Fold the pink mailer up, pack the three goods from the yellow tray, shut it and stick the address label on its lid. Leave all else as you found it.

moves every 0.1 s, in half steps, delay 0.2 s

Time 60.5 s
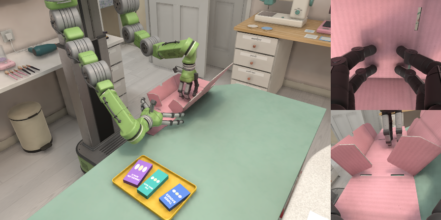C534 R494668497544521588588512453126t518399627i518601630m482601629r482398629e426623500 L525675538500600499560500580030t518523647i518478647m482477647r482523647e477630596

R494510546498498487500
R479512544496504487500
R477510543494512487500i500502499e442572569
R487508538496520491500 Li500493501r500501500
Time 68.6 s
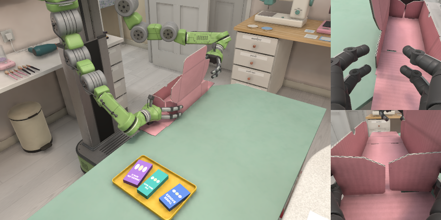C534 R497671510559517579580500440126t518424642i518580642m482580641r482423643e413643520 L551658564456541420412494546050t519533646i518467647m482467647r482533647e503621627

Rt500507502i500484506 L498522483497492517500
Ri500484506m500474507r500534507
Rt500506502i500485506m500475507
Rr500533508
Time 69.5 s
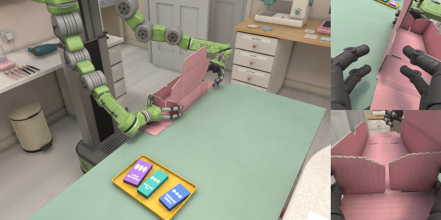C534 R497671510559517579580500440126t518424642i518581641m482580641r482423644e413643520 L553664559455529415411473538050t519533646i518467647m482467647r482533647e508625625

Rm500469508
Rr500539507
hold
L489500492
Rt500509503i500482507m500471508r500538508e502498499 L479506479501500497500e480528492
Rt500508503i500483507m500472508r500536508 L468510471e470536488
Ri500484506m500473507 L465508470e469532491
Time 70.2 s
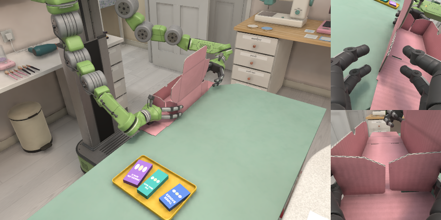C534 R497671510559517579580500440126t518425642i518580642m482580641r482424644e413643520 L553664558455529415411473538050t519533646i518467647m482467647r482533647e507625625

Rt500507502i500485506r500535507 L464504486e471524496
Rm500474508 L463506511498502501500
L461504524496504502500
Rt500509503i500481507m500470508r500539508 L459504525495506503500
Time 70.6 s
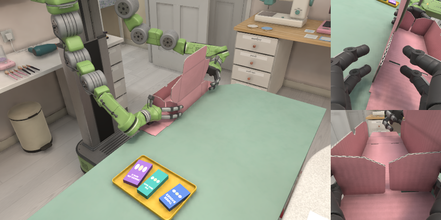C534 R497671510559517579580500440126t518424642i518581641m482580641r482423644e413643520 L547666553456530416411474538050t519533646i518467647m482467647r482533647e500632623

Rt500510503m500469508r500540507 L453504517491508500500
L448506508486512494500m500501500
L448506494483514488500
L454506483479514484500m500502500
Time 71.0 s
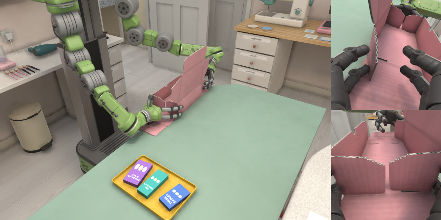C534 R497671510559517579580500440126t518424642i518581641m482580641r482424644e414643520 L540667557453528416412475540050t519533646i518467647m482466647r482533647e494635626

Rt500509503i500482507m500470508r500538508 L465502475481514485500
Rt500508503i500483507m500471508r500537508 L477500471488512488500i500502500
Rt500507502i500484506m500472507r500536507 L487498497494508492500i500505501m500499500
Ri500485506m500473507r500535507 L496498542i500506501m500499500
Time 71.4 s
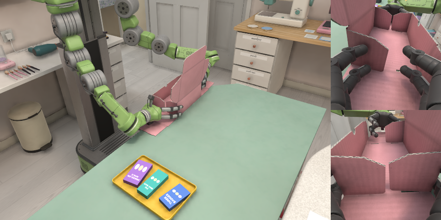C534 R497671510559517579580500440126t518424642i518581641m482580641r482424644e413643519 L530668555448521417415490551054t519533646i518463646m482467647r482533647e489639625

Rm500474508 L512490574492504488500
Ri500486506 L532482582483502475500i500501500
L532478578476502465500i500499500
L515480580476500465500
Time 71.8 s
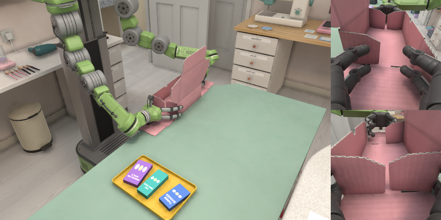C534 R497671510559517579580500440126t518424642i518581641m482580641r482423644e413643520 L529668559447521418416495554050t519533646i518467647m482467647r482533647e489639628

L484488571483500475500
Rr500534508 L459496556
Rt500506503 L453504521496502497500
Rt500506502i500486506 L462508486
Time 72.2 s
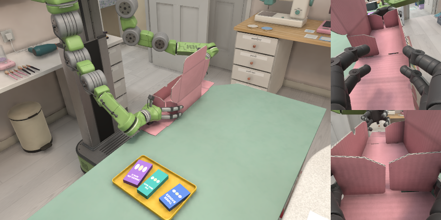C534 R497671510559517579580500440126t518424642i518581641m482580641r482424644e413643520 L533664575451520415418522552050t519533646i518467647m482467647r482533647e487638634

Rm500474508 L472508462
Rt500509503i500482507m500470508r500538507 L478508460
Ri500480507m500469508r500540507 L496506464
Rt500510503m500468508 L517506471
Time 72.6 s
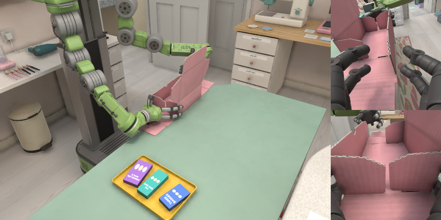C534 R497671510559517579580500440126t518424642i518581641m482580641r482424644e413643520 L525665577452519415419526552050t519533646i518467647m482467647r482533647e479640634

L532504471502502499500
L532504466502504499500
L526504458504502503500
L518504451507500510500
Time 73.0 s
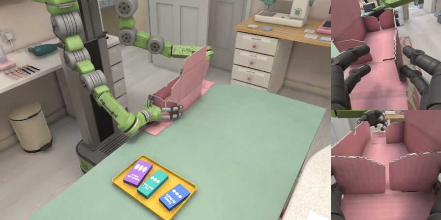C534 R497671510559517579580500440126t518425643i518580641m482580641r482424644e413643520 L527667569450519415419526553050t519533646i518467647m482467647r482534647e483641632

L506504448512498516500r500498500
Rt499509502i500483506m500469508r500538507 L493502450516498519500
Rt499508502m500470508 L485500461519500520500
Ri500484506m500471508r501537507 L485492474521502516500t500499501
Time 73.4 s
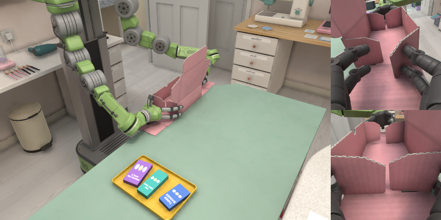C534 R497671510559517579580500440126t518425643i518580641m482580641r482424644e413643520 L531668560447520417419518556050t519533646i518467647m482467647r482534647e490639627

Rt500507502i500485506m500472508r500536507 L484490477517504512500
Rm500473508r500535507 L477494471t500498501
Rt500506502i500485506 L471500463
Ri500486506r500534507 L472500465t500498500
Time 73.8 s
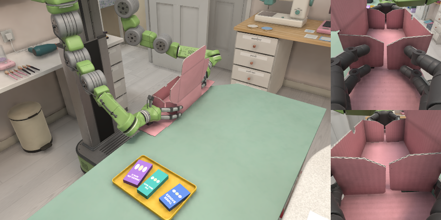C534 R496670509559517579580500440126t518425642i518581641m482580640r482424644e413642519 L529667554443524421419501559052t518535647i518467647m482467647r482533647e492636623

L480498477
L488498488i500499500
hold
Ri500485506 Lt500501500i500498500
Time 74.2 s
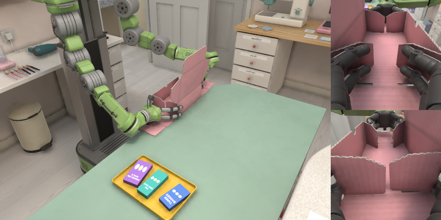C534 R497671510559517579580500440126t518425642i518581641m482581640r482424644e413643520 L524667547443524422419500559048t518531647i518468647m482467647r482533647e488638621

Rm500472508
Lt500502500
Rr500535507
L507500514
L520500532t500502500i500498500
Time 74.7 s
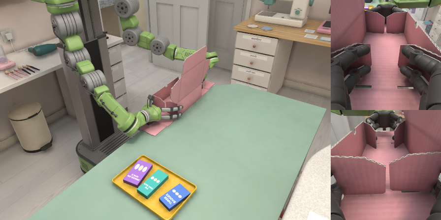C534 R497671510559517579580500440126t518425642i518581641m482580640r482424644e413643520 L524667547443524421419500558048t518532647i518468647m482467647r482533647e488638621

L532498547t500502500
L536498551t500502500i500498500
L539494557494500492500
L542484566484500481500t500499500i500501500
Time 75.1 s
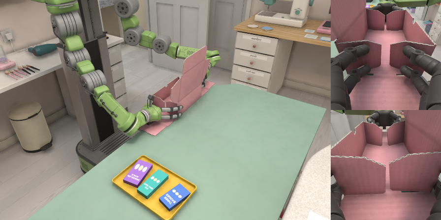C534 R497671510559517579580500440126t518425642i518581641m482580640r482424644e413643520 L529667553443524421419500558051t518533647i518467647m482467647r482533647e490637623

L529472573472502469500t500499500i500501500
L510462573464502458500
L488466571460502451500
L476474565460502446500
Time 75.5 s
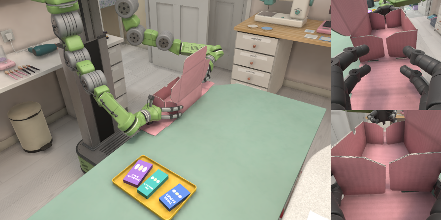C534 R497671510559517579580500440126t518425642i518581641m482580640r482424644e413643520 L536664567446521418421520557051t518533647i518467647m482467647r482533647e495634628

L469490560462502445500
Re502502499 L468504556462502445500e454514525
L468522554464500444500
Ri500484506 L470540553464498444500
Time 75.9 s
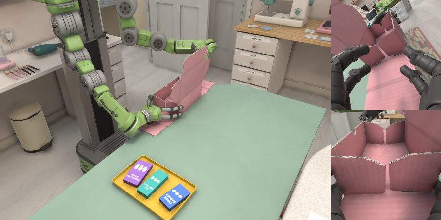C534 R497671510559517579580500440126t518425642i518581641m482580640r482424644e413643520 L532660580454518413437562546051t518533647i518467647m482467647r482533647e485638635

L471562550465498444500
Rt500507502m500471508 L476580546468496444500
L479594535472494449500
L482602522477492453500
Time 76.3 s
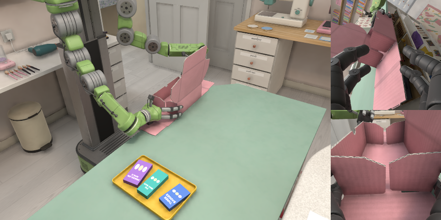C534 R497671510559517579580500440126t518425642i518581641m482580640r482424644e413643520 L527667589461513409463589528051t518533647i518467647m482467647r482533647e476644640

L485598510480492461500
L487588497485492470500
L502562486491494482500
L522530476498500492500
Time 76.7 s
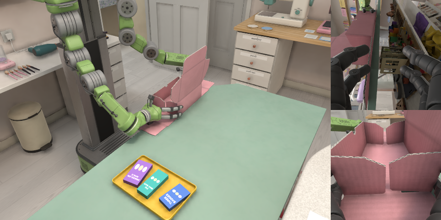C534 R497671510559517579580500440126t518425642i518581641m482580640r482424644e413643520 L523689594470507405496600509051t518533647i518467647m482467647r482533647e472655642

L539508472501504497500
Rr500534507 L546504471500506500500
L546504471500506500500
Ri500485506m500472508 L543502470500506500500
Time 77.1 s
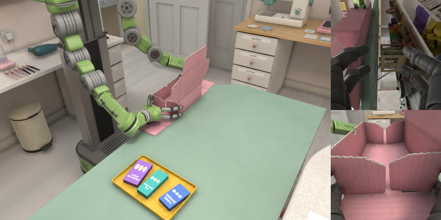C534 R497671510559517579580500440126t518425642i518581641m482580640r482424644e413643520 L529695589470506405502600506051t518533647i518467647m482467647r482533647e478657641

L531500478
L515498490
hold
L498498501
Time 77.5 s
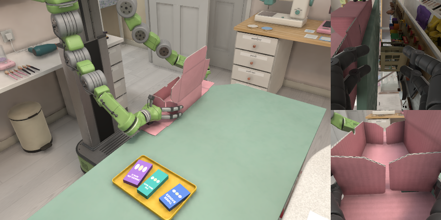C534 R497671510559517579580500440126t518425642i518580641m482580641r482424644e413643520 L536696584466505406501600504051t518533647i518467647m482467647r482533647e492651640

Lm500501500r500499500
L498480501502502499500t500494500i500506500m500506500r500493500
L499452503504504498500t500489500i500511500m500511500r500489500
Ri500486506 L500432504504504498500t500495499i500507499m500507499r500493499
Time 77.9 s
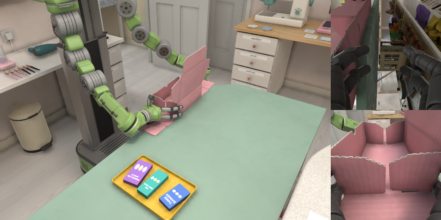C534 R497671510559517579580500440126t518425642i518580641m482580640r482424644e413643520 L536696584466505406502600505050t518533647i518467647m482467647r482532647e492652640

L500426504504504498500t500487496i500519494m500519494r500481494
Rt500506502 L499426498504506498500t500479492i500529488m500530488r500470487
L495426489505508497500t500480493i500527489m500528489r500472488
L491428482507508496500t500489497i500514495m500515495r500486495
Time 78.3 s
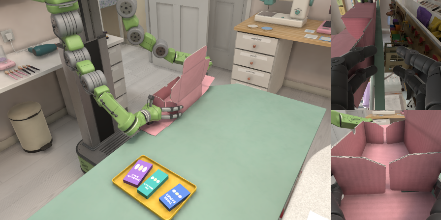C534 R497671510559517579580500440126t518425642i518581641m482580640r482424644e413643520 L537683585464509407503600509020t518519644i518484643m482483644r482516644e487651639

Rr500533507 L489428478509508496500t500513506i500477510m500484507r500517507
L489436474507510496500t500514505i500472510m500483506
Ri500485506r500534507 L490448467505512497500t500512504i500471509
L490458462505512497500t500504501i500481503m500494501
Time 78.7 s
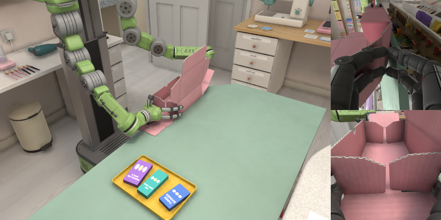C534 R497670510560517578580500440126t518425642i518581641m482580640r482424644e413643520 L535671582461515409506599514000t518511643i518495641m482493642r482507642e484647638

L491460460505512497500
Rt500507503i500484507 L491464446509514496500i500495500
Rm500471508 L491472428513518494500i500499500
Rr500535507 L489482423515516490500i500502499
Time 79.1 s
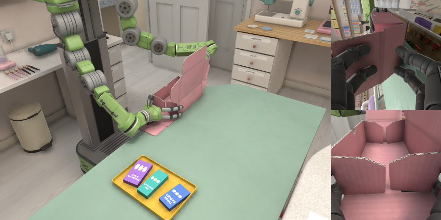C534 R497670510559517579580500440126t518424642i518581641m482580640r482424644e413643520 L533660573453521414510598518039t518522646i518467649m482478646r482522646e486643634

Rt500509502i500481507m500468508r500538507 L483494435513512491500i500504499
Ri500480507 L480500454510508493500i500505499
Rt500509503 L481504471i500506499
Rm500467508r500539507 L486502480i500505499
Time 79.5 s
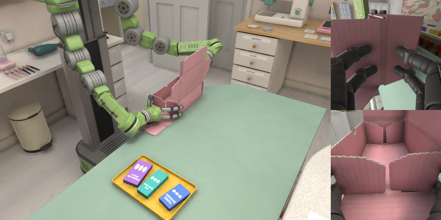C534 R497671510559517579580500440126t518425643i518581641m482580641r482424644e413643520 L532658561446530422517595525037t518522646i518470648m482478646r482522646e490640627

L486502485i500505500
L485502483i500506500m500499501
Ri500481507 L484506481i500505500
L486510485507500496500i500505500
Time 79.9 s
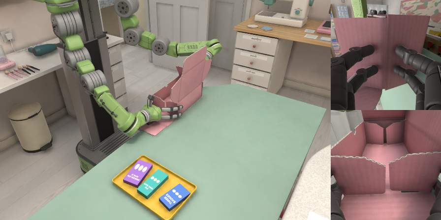C534 R497671510559517579580500440126t518425643i518580641m482580641r482424644e413643520 L529658556445532423519595526031t518522646i518475647m482480645r482522646e489640624

L489510492515500490500m500497502
L490510494516500488500
hold
Li500505499
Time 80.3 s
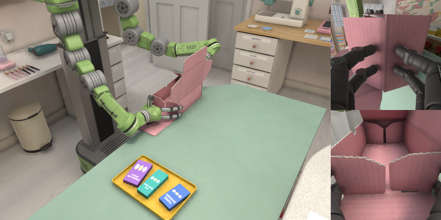C534 R497671510559517579580500440126t518425643i518580641m482580641r482424644e413643520 L527659554447539425523592532030t518522646i518477647m482478646r482522646e487641623

hold
Lr500501501
Rt500508503i500482507m500469508r500537507 Li500506498
Rt500504502i500492504m500485506r500517506 Lm500501500
Rt500500499i500500501m500500501r500500501
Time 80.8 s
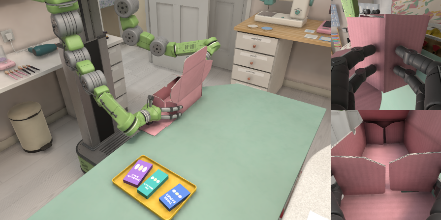C534 R497671510559517579580500440126t518425643i518580641m482580641r482424644e413643520 L527659553447542426524591534030t518522646i518477647m482476647r482521646e487641623

Rt500499499i500501499m500501499r500499500 Lr500502501
Rt500498499i500500499m500501499r500499500 Li500506498m500502499
Rt500498499i500500499m500501499r500500501 Li500507498
Rt500497498i500502499m500503499r500499501
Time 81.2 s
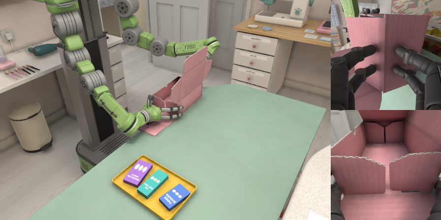C534 R497671510559517579580500440126t518423642i518584640m482583639r482420643e413643520 L527659553448542426524591534029t518522646i518477647m482476647r482521646e487641623

Rt500492496i500509496m500511495r500494497 Lm500503499
Rt500491497i500511494m500513494r500490493 Lr500502502
Ri500510494m500508495r500491492
Ri500503497m500502498r500496496 Li500506499m500503500r500499500
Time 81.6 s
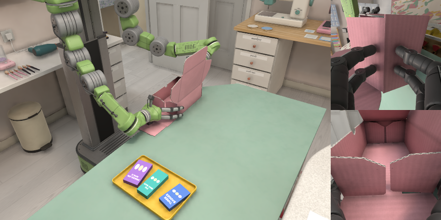C534 R497671510559517579580500440126t518417639i518590637m482590636r482415641e413643520 L527660553447542426524591534029t518522646i518478646m482477647r482523647e487641623

Rt500499500i500496502m500497501r500501500 L496508502504500498500m500503500
Rm500495503 L496514500508500494500r500499499
Ri500495504m500495504 L496518500510500493500m500504499
Rt500502501i500498501m500498501r500502501 L497520499509500496500m500505499
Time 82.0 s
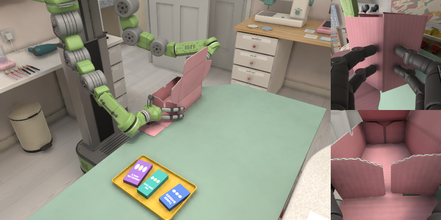C534 R497671510559517579580500440126t518412637i518593634m482594634r482410636e413643520 L527660553447543426525590535029t518522646i518478647m482476647r482522647e487641623

Rt500506503i500493504m500494503r500508504 L498518501505500497500
Rm500494503 L498514501504500498500i500508498m500506499
Rt500505503i500493504m500495503r500506504 L496508502510500493500i500509498m500507499
Rm500497502r500503502 L495500498522500485500m500508498
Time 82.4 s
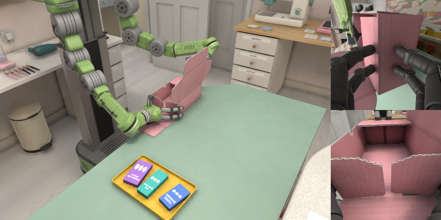C534 R497671510559517579580500440126t518414639i518589637m482588637r482415639e413643520 L526662552449547428527588538030t518522646i518476647m482475647r482522647e486641622

Ri500496502 L494498496530500480500
Rt500501501i500499501m500499500r500501500 L491498495531500478500i500508498m500507498
Rt500499500i500501500m500501499r500499499 L491502495531500478500
Rm500502499r500498499 L493502495531500478500
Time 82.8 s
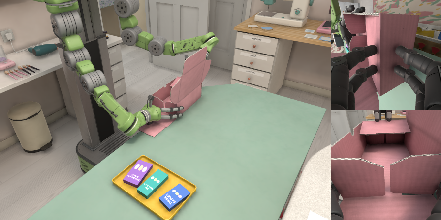C534 R497671510559517579580500440126t518416640i518587638m482586639r482418641e413643520 L526661552453559434534581548027t518522646i518479646m482478646r482522647e485640621

Rt500499499i500501499m500503498r500496498 L493506495533500477500i500503500m500502500
Rm500503498 L493510495533500477500i500502501m500501501
Rr500497499e502502499 L494514496534500479500i500501501m500500501e484480477
Rt500498499i500499501m500501500r500498499e502504499 L494514496534500479500i500500501m500500501e481476476
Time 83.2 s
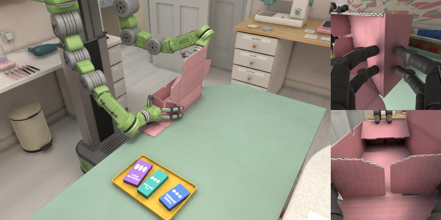C534 R497671510559517579580500440126t518414639i518589637m482587638r482416640e413643520 L525661551464578449545563563024t518522646i518482645m482481645r482522647e483636616

Rt500501501r500500501 L492520497533500477500i500500501m500500501
Rt500499499i500498501m500499501r500501500 L495524498533500477500
Rt500498499i500499501r500498499 L496526500531500478500i500501501m500501500
L496524500531500478500i500501500m500501500
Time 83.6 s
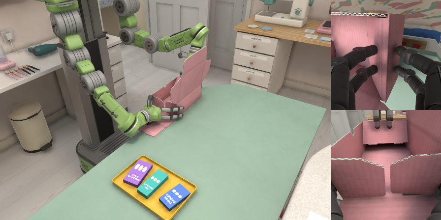C534 R497671510559517579580500440126t518414639i518589637m482589637r482414639e413643520 L524663550479593470554537576027t518522646i518479646m482479647r482522647e480632611

L496518500524500481500i500501500
hold
hold
Lr500499500
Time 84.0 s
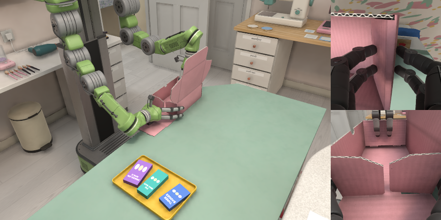C534 R497671510559517579580500440126t518411638i518589637m482589637r482412638e413644520 L524667549491599488557515580028t518522646i518479647m482479647r482523647e477632606

Lm500501499
Lm500502499
L501508502507502496500m500501500r500494500
L504516498513504491500t500499500i500503499m500502500r500498499
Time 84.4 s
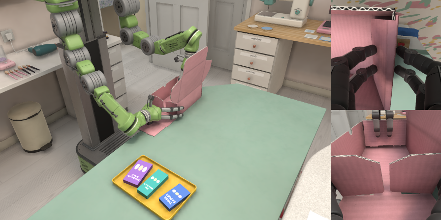C534 R497671510559517579580500440126t518411638i518588638m482589637r482412638e413644520 L524667549492599488558515580028t518522646i518479647m482478647r482522647e476632606

L506518499515504490500t500489497i500517494m500515495r500484494
L504516503512502492500t500481492i500529487m500528487r500472487
L504510507506502495500t500477489i500533483m500532483r500466483
L503510510504500496500i500530484m500529485r500468484
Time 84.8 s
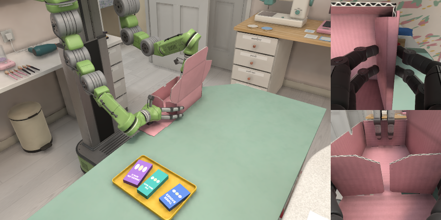C534 R497671510559517579580500440126t518411638i518589637m482589637r482412638e413644520 L525669549496600495560506580022t518520646i518482646m482482646r482520646e476633603

L505510511t500481491i500529486m500527487
L504506507t500487494i500519491m500517492r500476487
hold
Li500520490m500518491
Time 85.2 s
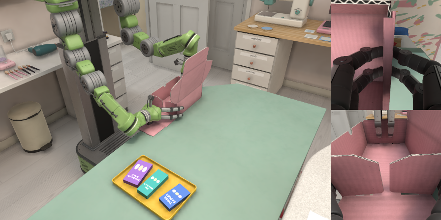C534 R497671510559517579580500440126t518411637i518589637m482589637r482412638e413643520 L526670550499600499560501580004t518511643i518492642m482492642r482511643e476634603

Rt500501500 L500506504
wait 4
Lt500491495i500515493m500513494r500483491
Lt500497499i500505499m500504499r500495498
Lt500501500i500499500m500499500r500501500
Lt500501500i500499500m500499500r500501500
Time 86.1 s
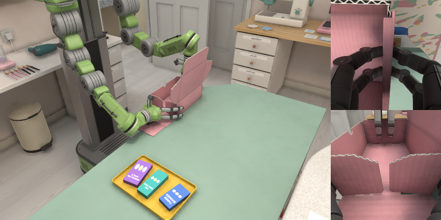C534 R497671510559517579580500440126t518412637i518589637m482589637r482412638e413644520 L526670550499600499560501580004t518511643i518492642m482492642r482511643e476634603

Lt500502500i500499500m500499500r500501500
Lt500502500i500499500m500499500r500502500
Lt500508501i500491501m500491501r500508501
Lt500515503i500480503m500480503r500518502
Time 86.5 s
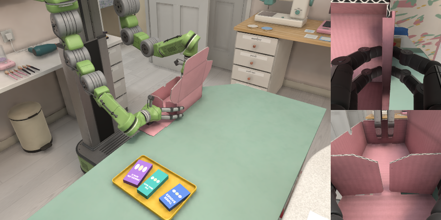C534 R497671510559517579580500440126t518411637i518589637m482589637r482412638e413644520 L526671550499600499560501580008t518513643i518489643m482489643r482513643e476634603

Lt500521503i500475503m500476503r500521502
Lt500522502i500477502m500477502r500522502
Lt500517501i500483501m500482501r500517501
hold
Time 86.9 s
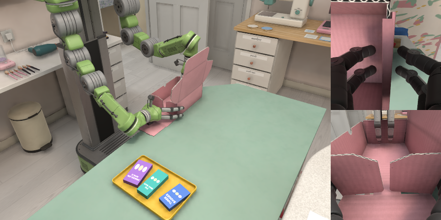C534 R497671510559517579580500440126t518412637i518589637m482589637r482412638e413644520 L526671550499600499560501580040t518528646i518472646m482473645r482528645e476634603

Li500495500
hold
hold
L504498503502502499500i500499500
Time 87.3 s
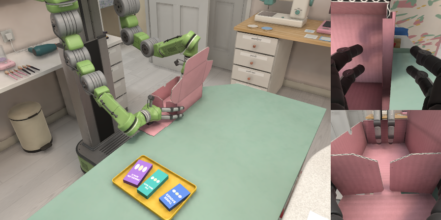C534 R497671510559517579580500440126t518412637i518589637m482589637r482412638e413644520 L526671550499600499560501580074t518545647i518456647m482455646r482545646e476634603

L507498501
L506500499504500498500
L504500498
L503498496503500496500
L504498494
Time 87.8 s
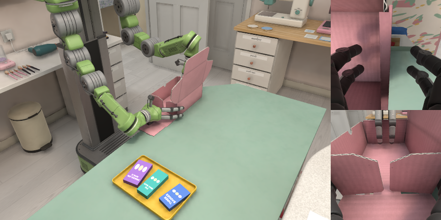C534 R497671510559517579580500440126t518412637i518589637m482589637r482412638e413644520 L527671550499600500560500580074t518545647i518455646m482455646r482545646e477634602

L503500492503502496500
L500500491
L500498491501500497500
L500500491503500496500
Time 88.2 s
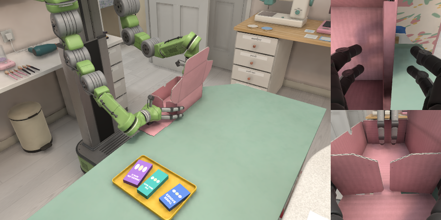C534 R497671510559517579580500440126t518412637i518589637m482589637r482412638e413644520 L529671549501600503561497580074t518545647i518455647m482455646r482545646e477633601

L500498491
L500498491504500498500
L500498491
L500498491501500497500
